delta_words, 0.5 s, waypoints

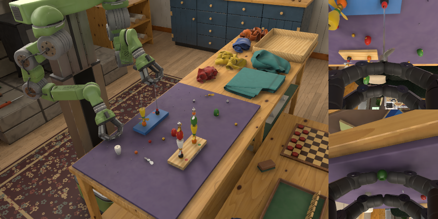R -293 855 1022, 40 78 -49, 77 0 64, 10, tips 19 -14 130, 18 12 130, -18 7 130, -18 -7 130. L -79 652 1180, 49 77 -41, 64 0 77, 0, tips 19 6 130, 18 -5 130, -18 -6 130, -18 5 130. Base. Camera 1679, -4 57 82, 100 7 0

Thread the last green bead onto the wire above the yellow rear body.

R down 1 tipaway 0 close 4t500501500i500498499m500499499r500501499 L right 1 down 15 tipaway 0t500479483i500531471m500531470r500468469 B500500500
